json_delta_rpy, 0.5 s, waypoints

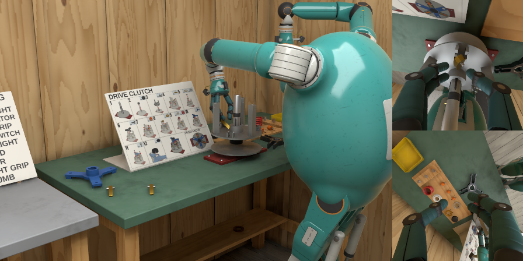R 400 -345 313, -1 0 -100, -80 60 0, 37, tips 0 -27 145, 12 26 147, -12 27 147. L 462 -18 146, -35 11 -93, -6 -99 -9, 32, tips 0 25 146, 12 -24 147, -12 -24 147. Base. Camera -708 1471 604, 64 -72 -26, -75 -66 -1

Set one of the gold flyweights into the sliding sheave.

{"right": {"thumb": {"thumb_x": 0.0, "thumb_y": -0.1, "thumb_z": 0.0}, "index": {"index_x": 0.0, "index_y": 0.0, "index_z": -0.1}, "middle": {"middle_x": 0.0, "middle_y": 0.1, "middle_z": -0.1}}, "left": {"position": {"x": 15.3, "y": -5.0, "z": 41.8}, "thumb": {"thumb_x": 0.0, "thumb_y": 0.2, "thumb_z": 0.0}, "index": {"index_x": 0.0, "index_y": -0.6, "index_z": -0.2}, "middle": {"middle_x": 0.0, "middle_y": -0.5, "middle_z": 0.1}}, "base": {"forward": -0.1, "left": 0.1, "turn_left": 0.0}}
